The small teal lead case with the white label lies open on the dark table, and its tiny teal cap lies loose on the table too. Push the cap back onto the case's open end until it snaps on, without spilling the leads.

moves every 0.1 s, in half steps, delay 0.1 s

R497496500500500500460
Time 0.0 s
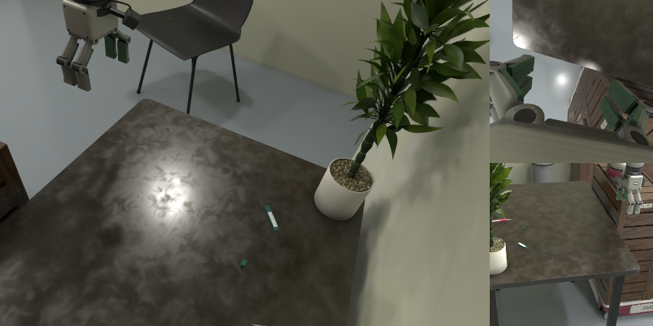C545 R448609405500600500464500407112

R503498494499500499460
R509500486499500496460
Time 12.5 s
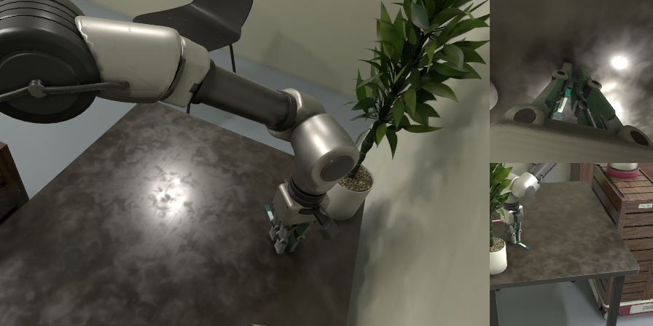C545 R549650344500600500405500469011

hold
hold
R497498500500502500507
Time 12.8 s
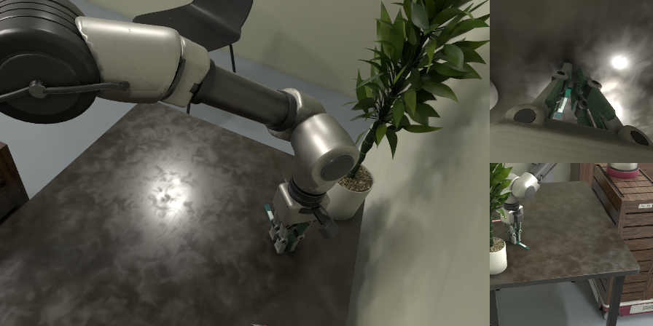C545 R550650344500600500405500469011

hold
hold
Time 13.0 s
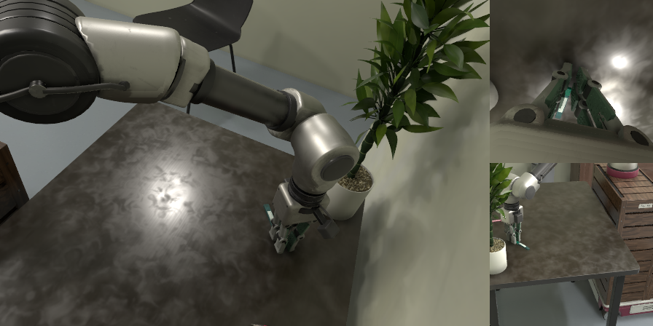C545 R549650344500600500405500470011

hold
hold
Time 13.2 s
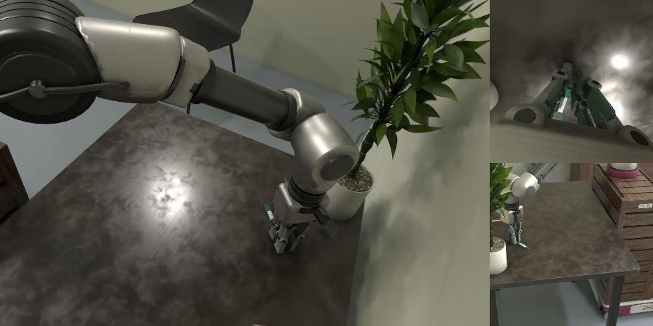C545 R549650344500600500405500470011

hold
R499490499499500499540
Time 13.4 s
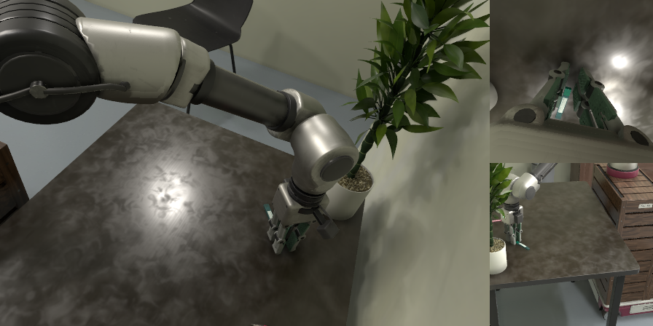C545 R549650344500600500405500470019

R499484499500500500540
R499478499501500499540
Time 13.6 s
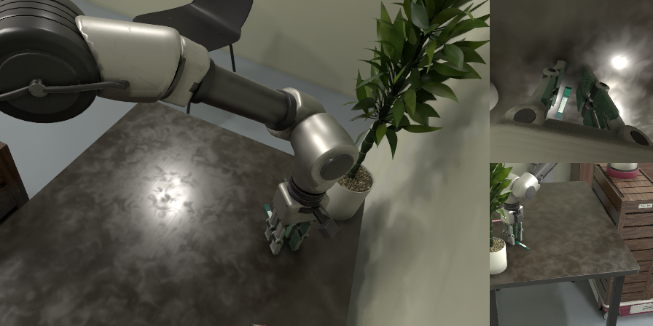C545 R549649344500600499405500470042

R497476497501500499535
R497480500500480500500
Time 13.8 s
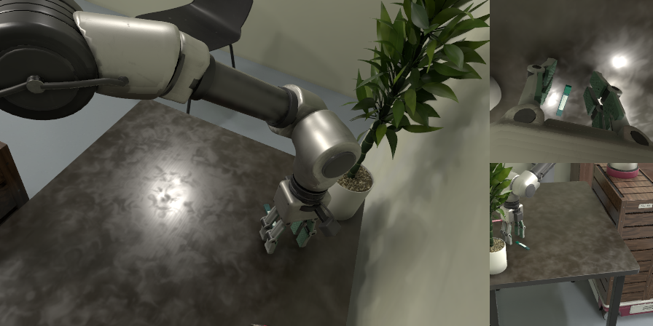C545 R549647344500600500405500470059

R499488499500444500500
R497496500500418500500
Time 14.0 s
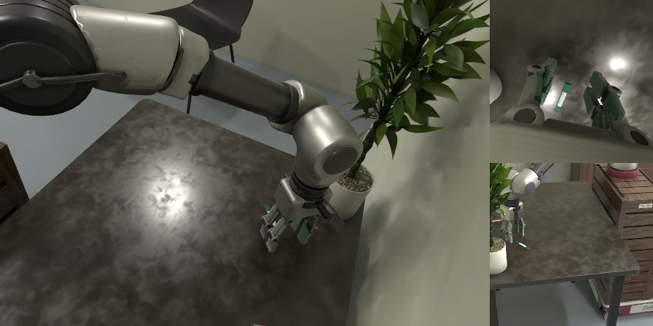C545 R550646344500600500409500459059

R497496500500412500500
R497496500500410500500
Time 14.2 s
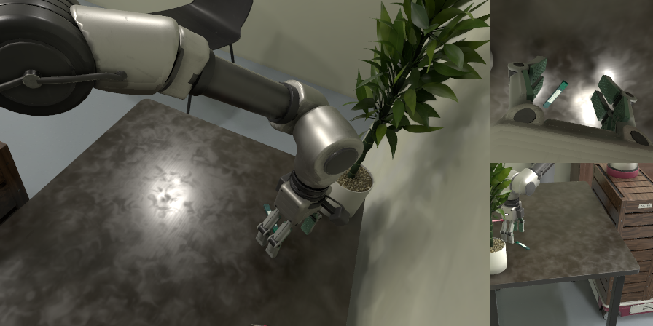C545 R549646344500600500427500432090

R499496499500410500500
R499496499500410500500
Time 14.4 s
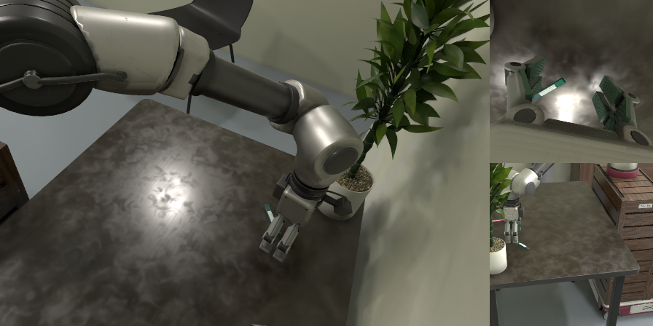C545 R549646344500600500454500411090

R497496500500412500500
R497496503499430496500
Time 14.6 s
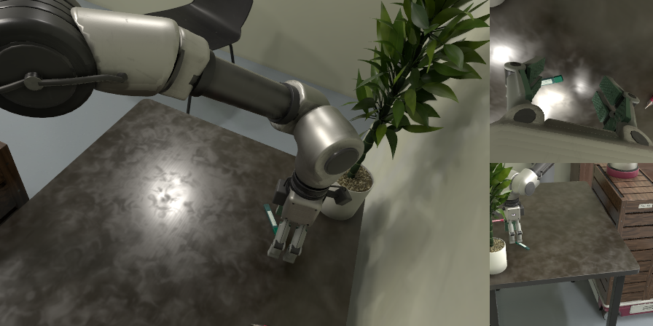C545 R550646344500600500485500401090

R497494511500462492500
R495492524502482484500
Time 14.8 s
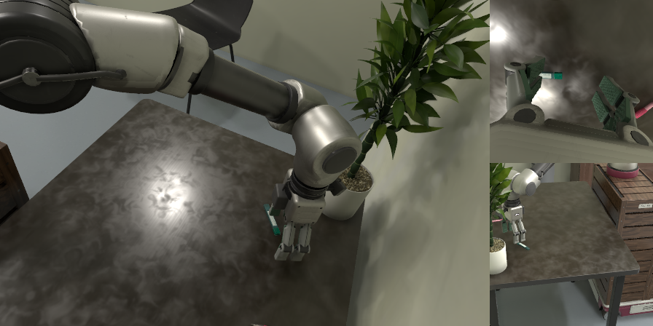C545 R550646345502600500508500400090

R495488535504486477500
R493486542504484472500
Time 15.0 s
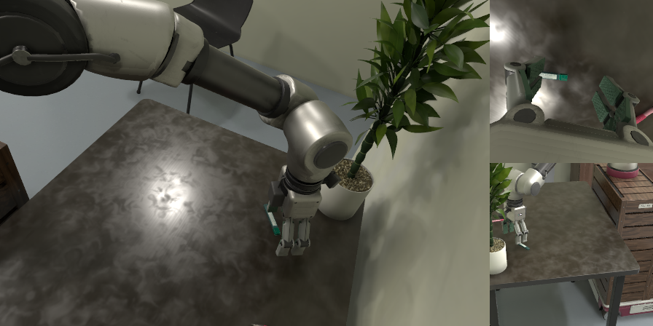C545 R549645348508600501514500401090

R493488545505482470500
R492490538506484475500
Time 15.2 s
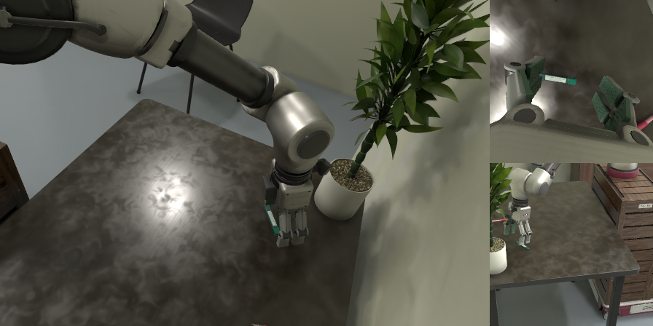C545 R549644353518598504520500402090

R492490529506488480500
R494492517505494487500
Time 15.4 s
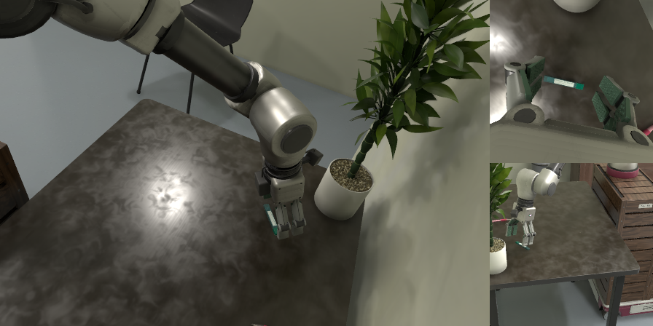C545 R548644357526596507526500403090

hold
hold
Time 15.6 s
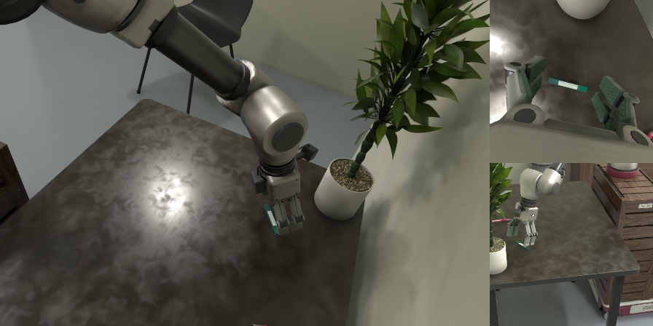C545 R548644358530595509528500404090

hold
R500502500500498500500
R503510500
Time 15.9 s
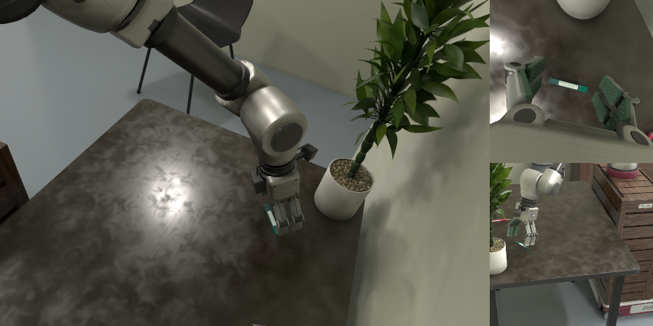C545 R548644358530595509528500404090

R504518502
R504520502
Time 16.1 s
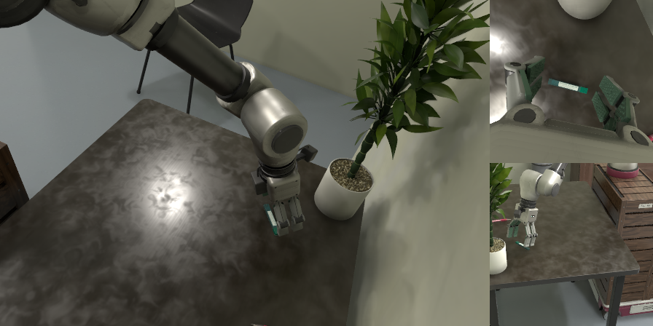C545 R548645359529595509528500404090

R504514502
R501508499
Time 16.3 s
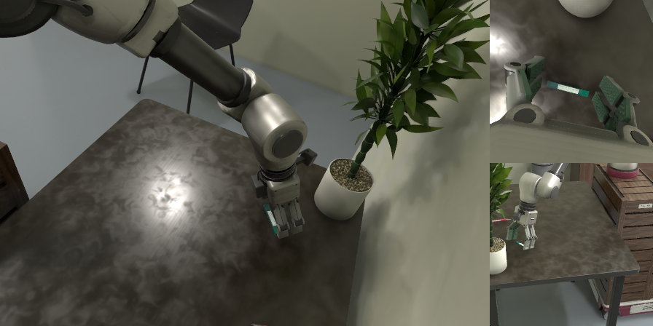C545 R549648359529595509528500404090

R499502499
hold
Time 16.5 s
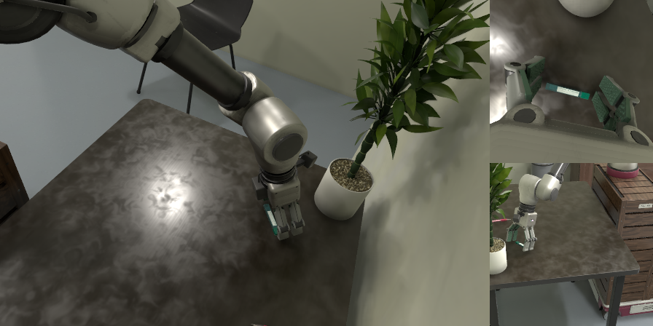C545 R549649359529595509528500404090

R497494500500500500482
hold
